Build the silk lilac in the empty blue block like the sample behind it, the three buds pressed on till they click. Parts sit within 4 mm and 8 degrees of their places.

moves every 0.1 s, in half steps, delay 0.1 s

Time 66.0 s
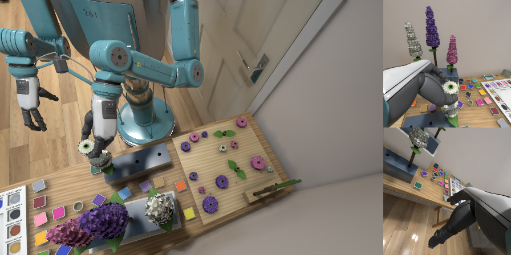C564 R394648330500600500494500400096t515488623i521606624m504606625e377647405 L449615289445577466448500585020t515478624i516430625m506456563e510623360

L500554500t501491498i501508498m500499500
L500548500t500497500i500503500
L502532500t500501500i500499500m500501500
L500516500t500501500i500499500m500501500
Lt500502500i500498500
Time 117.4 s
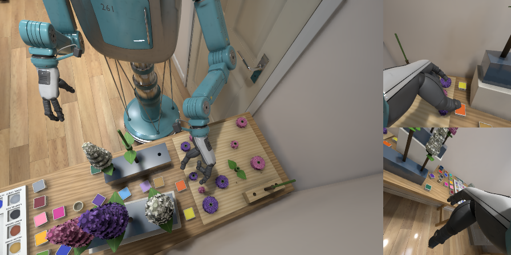C564 R405648340500600500493500400096t515488623i521606624m504606625e389647415 L520658282463576447419501558042t515493624i515414626m506456574e545632390

L580556459492468506500
L573552463492468506500
L559542470494474504500
L541530480496480502500
L520514489498488502500
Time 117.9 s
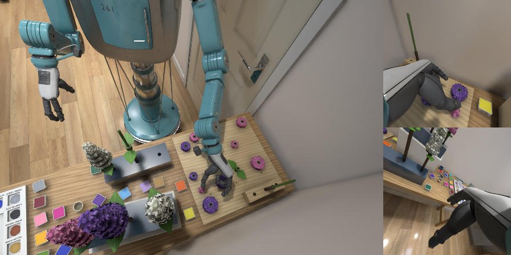C564 R405648340500600500493500400096t515488623i521606624m504606625e389647415 L540671273474571435407500536042t515493624i515414626m506456574e539633386

L506504496
hold
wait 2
L495510484
L489522468
L486534457
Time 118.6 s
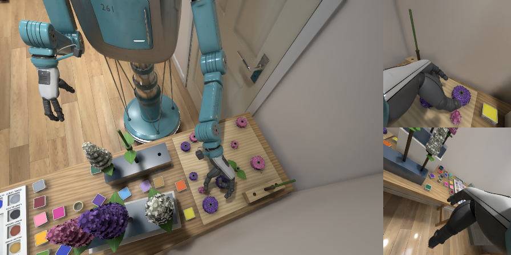C564 R405648340500600500493500400096t515488623i521606624m504606625e389647415 L541673271476571433406500533042t515493624i515414626m506456574e536632383

L486538459
L489534472
L495528486t500497500i500501500
L498518494t500494500i500504500
L500508498
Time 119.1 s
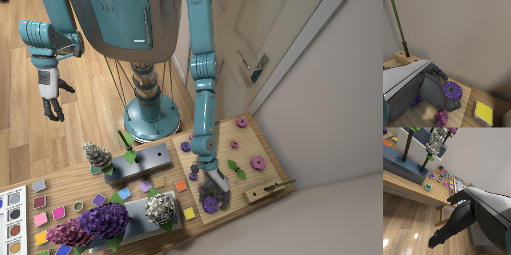C564 R405648340500600500493500400096t515488623i521606624m504606625e389647415 L538682262476571433406499533042t515492624i515414626m506456574e526624371

Lt500496500i500504500
Lt500497500i500504500
Lt499500500i500501500
Lt500495500i500505500m500500499
Lt501490499i501509499m500500497
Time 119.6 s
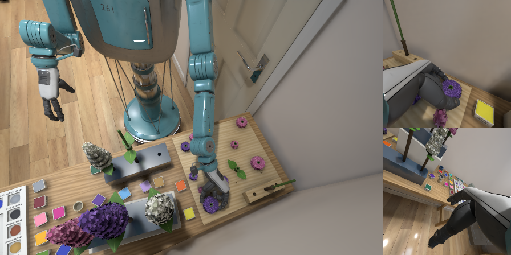C564 R405648340500600500493500400096t515488623i521606624m504606625e389647415 L538683262476571433406500533035t515488624i515418626m506456574e525623370

Lt501489499i501511499
Lt501487498i501512498m500500497
L500488500i501513498m500500497
L500466500m500500497
L496438504i501512499m500500497e533518527
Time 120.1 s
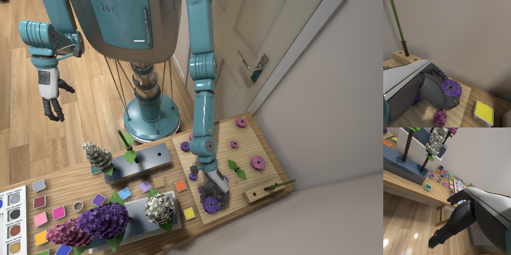C564 R405648340500600500493500400096t515488623i521606624m504606625e389647415 L538681262476571433406500533033t515486624i515420625m506456570e525624370

L486412511500502500500e541520534
L469400523500506500500m500500497e539522538
L455400534500508500500e533520535
L446404540500510500500m500500497
L444406542500512500500
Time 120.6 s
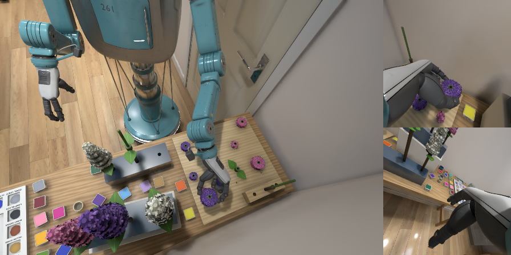C564 R405648340500600500493500400096t515488623i521606624m504606625e389647415 L530655269473571435407500537033t515486624i515420625m506456565e535630380

L444408542500514500500
L444408542500516500500m500499498
L442410542500516500500e512494498
L440410544500518500500e510490492
L438412544500522500500e504488488
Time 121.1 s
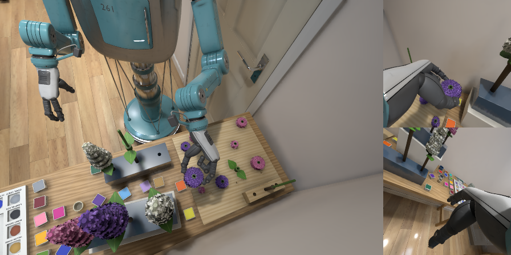C564 R405648340500600500493500400096t515488623i521606624m504606625e389647415 L514632280465571439413500550033t515486624i515420625m506455562e538630382

L436414546500524502500e501486484
L436416546500526502500
L434420547500528500500
L432422549500530500500
L430426551500534500500
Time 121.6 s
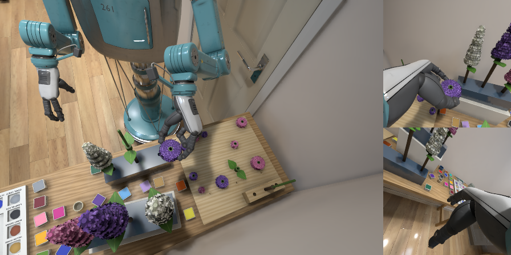C564 R405648340500600500493500400096t515488623i521606624m504606625e389647415 L496611293451571449428500569033t515486624i515420625m506455562e537626377

L434434547500534502500
L442444542500532502500
L455458532500526500500e493478478
L467470523502518500500
L481484513502510500500
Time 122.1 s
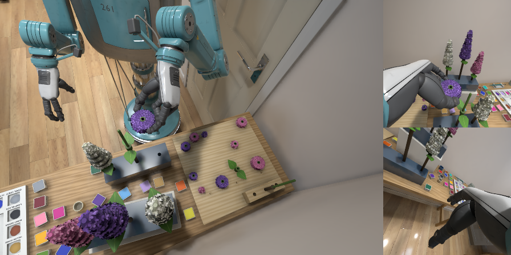C564 R405648340500600500493500400096t515488623i521606624m504606625e389647415 L482597303440571463447500585033t515486624i515420625m506455562e534621370

hold
L498498500500502502500
hold
hold
hold
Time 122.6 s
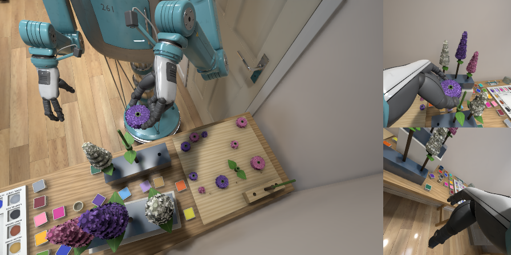C564 R405648340500600500493500400096t515488623i521606624m504606625e389647415 L481596304439571464449499586033t515486624i515420625m506455562e534620370

L484502491
L465502481
L447502472
L443504470
L457512478
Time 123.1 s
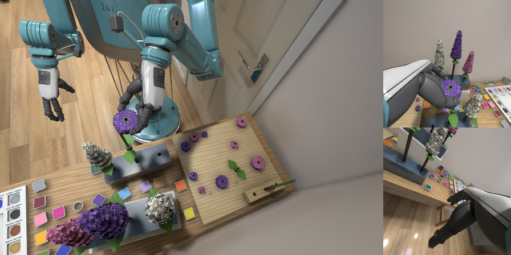C564 R405648340500600500493500400096t515488623i521606624m504606625e389647415 L473597300439571465449499586033t515486624i515420625m506455562e529619368

L478520489
L494522496
L498520500
L500512500
hold
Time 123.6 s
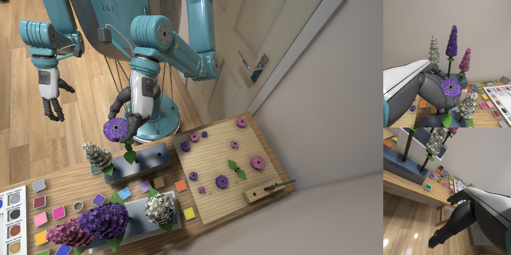C564 R405648340500600500493500400096t515488623i521606624m504606625e389647415 L469601297439571464449499586033t515486624i515420625m506455562e525621368

hold
hold
L500520500
L500542500
L500564500
L500576500e519534537
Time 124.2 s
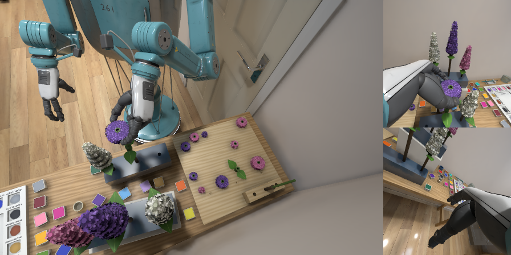C564 R405648340500600500493500400096t515488623i521606624m504606625e389647415 L469606297439571464449499586033t515486624i515420625m506455562e526623370

L500582500
L500576500t500491499i501509499
L500558500t500497500i500503500
L500538500t500501500i500499500
L500520500t500501500i500499500
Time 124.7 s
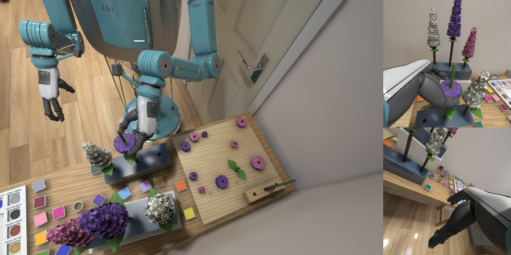C564 R405648340500600500493500400096t515488623i521606624m504606625e389647415 L469625297439571464449499586034t515486624i515420625m506455562e529631379

Lt500502500i500498500
Lt500502500i500498500
Lt500504500i500496500
Li500497500m500501503
Lm500501507
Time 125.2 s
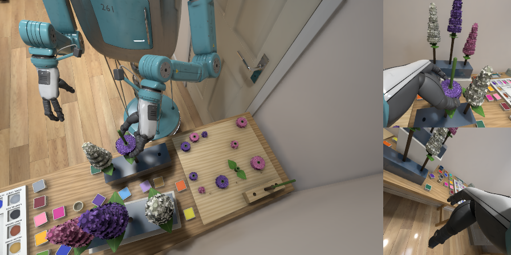C564 R405648340500600500493500400096t515488623i521606624m504606625e389647415 L469627297439571464449499586039t515489624i515416625m506455562e529632381

Lm500502507
L512496508m500501507
L529494517m500500505
L557498524500496500500m500499504
L581508527500492498500t500498500i500501500e562504540
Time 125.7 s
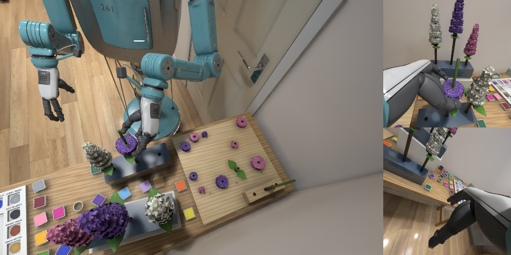C564 R405648340500600500493500400096t515488623i521606624m504606625e389647415 L471626299439571464449499586041t515492624i515415625m506457572e531633382

L589524519500484498500t500497500i500503500e560506548
L590544503500476500500t500499500i500501500e544512550
L586556491500470500500t500497500i500503500e528516549
L587560487500468500500t499500500i500501500e520514545
L587560487500468500500
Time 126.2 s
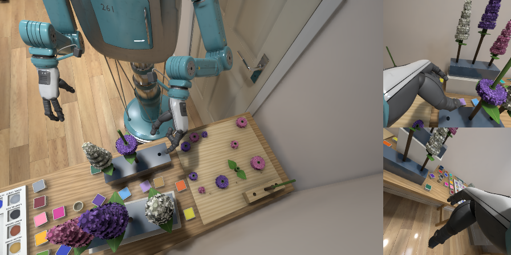C564 R405648340500600500493500400096t515488623i521606624m504606625e389647415 L496636301447571453433500574038t515489624i515417625m506456574e545636396

L586560489500470500500t500501500i500499500
L587560487500470498500
L587560487500468498500
L585560487500468500500e499508522
L584558489500468500500e499506516
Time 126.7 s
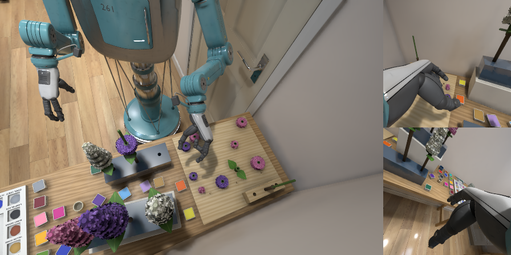C564 R405648340500600500493500400096t515488623i521606624m504606625e389647415 L517650298461571441417500555038t515490624i515417625m506456574e546638404

L585558487500468498500e494506510
L585560487500468498500e488508504
L585558487500470500500e488506500
L580556489500470500500e486504493
L566546491500474500500
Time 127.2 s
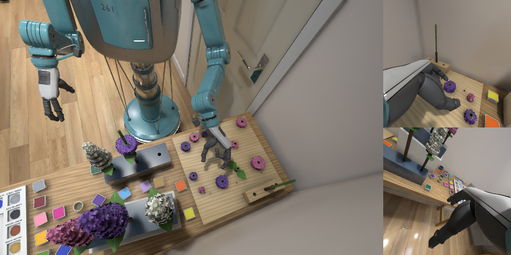C564 R405648340500600500493500400096t515488623i521606624m504606625e389647415 L541666295479571433405500530039t515490624i515417625m506456574e544640406

L550534492500482498500
L528518495498490498500
L510508498
L502502500500498500500
hold
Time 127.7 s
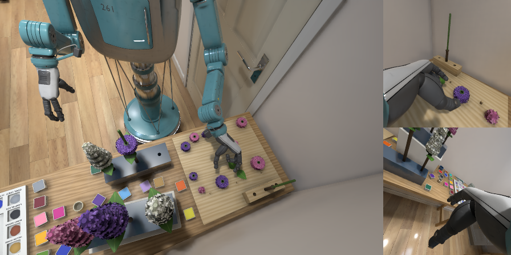C564 R405648340500600500493500400096t515488623i521606624m504606625e389647415 L552673293489570430401500517039t515490624i515417625m506456574e542640404

hold
L497510484
L493522468
L492532458
L494538458
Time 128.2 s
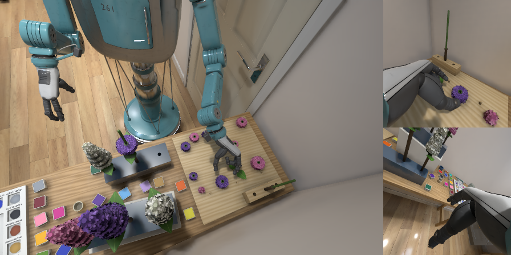C564 R405648340500600500493500400096t515488623i521606624m504606625e389647415 L552676290489571430401500516039t515490624i515417625m506456574e540640400

L497536470
L497528484t500497500i500503500
L498516494t500495500i500505500
L500508498t500495500i500505500
Lt500496500i500505500
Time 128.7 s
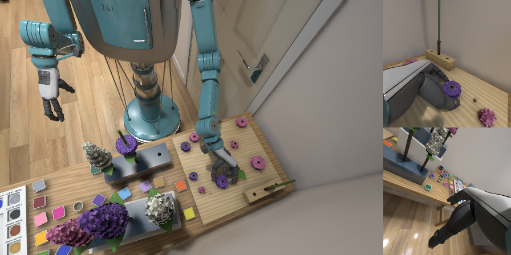C564 R405648340500600500493500400096t515488623i521606624m504606625e389647415 L551684283489571430401500516034t515487624i515420625m506456574e534638393

Lt500496500i500505500
Lt500496500i500505500
Li500502500
Li500504500
Lt501493499i501508499m500500498
Lt501489499i502512498m500500497
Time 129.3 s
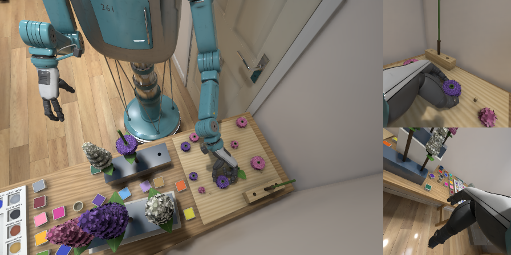C564 R405648340500600500493500400096t515488623i521606624m504606625e389647415 L551684283489571430401500516028t515484624i515424626m506456574e534638393

L500490500i501511498m500500497
L498470500t500487498i501513498m500500497
L494444502500502500500m500500497e520496507
L484422505i501512498m500500497e522496509
L466414511500506500500m500500497e516500511
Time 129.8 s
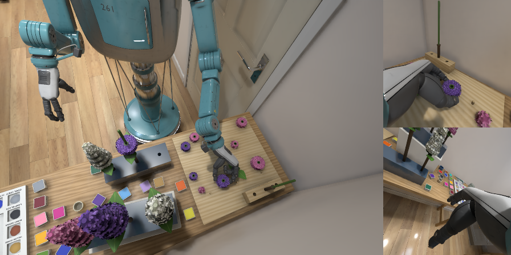C564 R405648340500600500493500400096t515488623i521606624m504606625e389647415 L550678283489571430401500516027t515483624i515426625m506456569e536638394

L443418516500510500500e506504510
L431422519500512500500t501488498m500500497e502504508
L429424521500514500500
L429424519500516500500m500500497
L429426519500520500500
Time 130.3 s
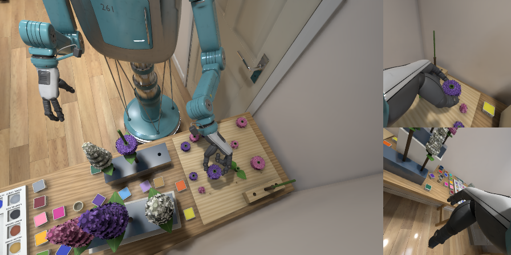C564 R405648340500600500493500400096t515488623i521606624m504606625e389647415 L534654288482571432403500526027t515483624i515426625m506456565e538639396

L429426519500522502500
L431424521500522500500m500499499
L431424519500524500500e499488478
L429426519500526500500e499486472
L429426519500528500500e495484468
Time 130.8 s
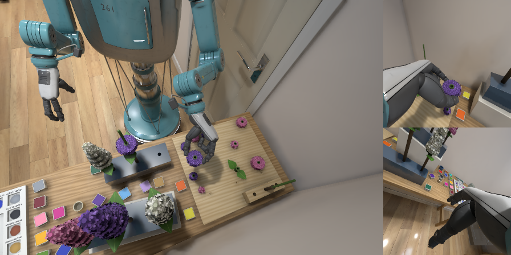C564 R405648340500600500493500400096t515488623i521606624m504606625e389647415 L517636293470571436410501543027t515483624i515426625m506455563e537638393

L429424519500530500500e491482464
L431424519500530502500e488478459
L431424519502532502500e486476457
L429424519500534500500e482472455
L431424517500536500500e480468453
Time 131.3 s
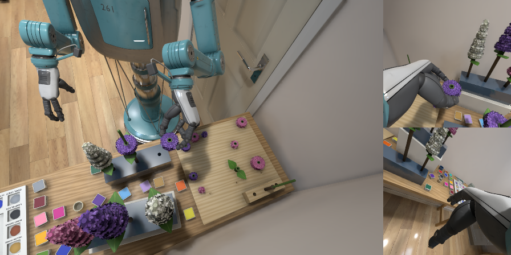C564 R405648340500600500493500400096t515488623i521606624m504606625e389647415 L498617298454571446424500565027t515483624i515426625m506455563e534633383

L437432516500534500500e480468455
L447444514500530500500e481470461
L460458510500522500500
L470466507500518502500
L480478505500512502500
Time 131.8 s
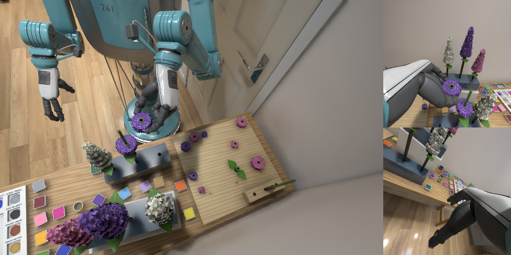C564 R405648340500600500493500400096t515488623i521606624m504606625e389647415 L482601303442571460444501583027t515483624i515426625m506455563e530625373

hold
hold
hold
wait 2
L484500491
L469502483
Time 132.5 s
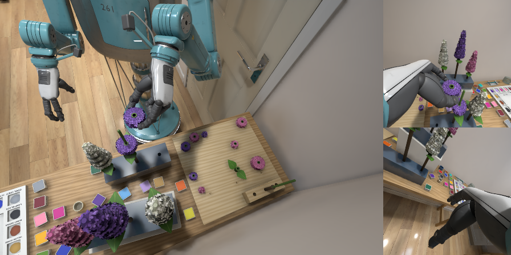C564 R405648340500600500493500400096t515488623i521606624m504606625e389647415 L479598303439571464449500586027t515483624i515426625m506455563e528624371

L455502474
L453506472
L467512481
L486518491
L496520498500500500500
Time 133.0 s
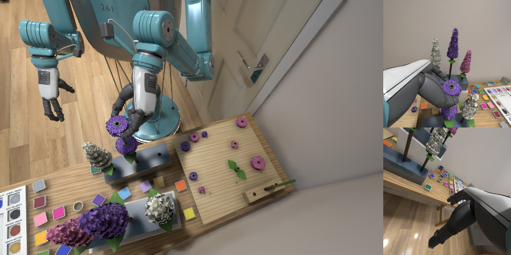C564 R405648340500600500493500400096t515488623i521606624m504606625e389647415 L470599298439571464449500586027t515483624i515426625m506455563e522622368

L500520500
hold
hold
L500500500
hold
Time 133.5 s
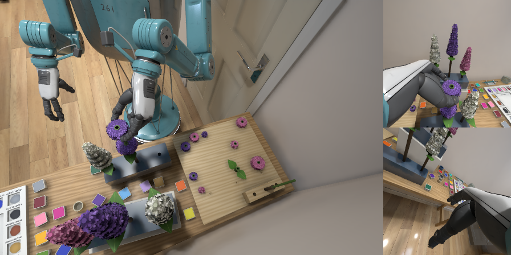C564 R405648340500600500493500400096t515488623i521606624m504606625e389647415 L470603297439571464449500586027t515483624i515426625m506455563e522624370

hold
L500522500
L500548500
L500572500e519534537
L500580500t500491499i501509499
L502568500t500497500i500503500
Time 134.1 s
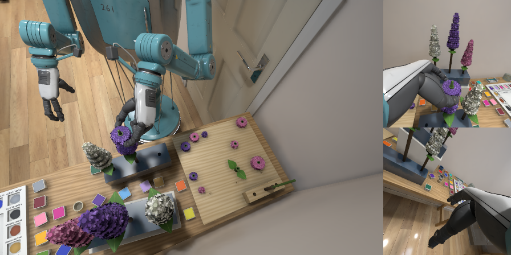C564 R405648340500600500493500400096t515488623i521606624m504606625e389647415 L469614297439571464449500586027t515483624i515426625m506455563e524628374

L500546502t500501500i500499500
L500522502t500501500i500499500
L500508500t500502500i500498500
Lt500502500i500498500
Lt500505500i500494500m500500502
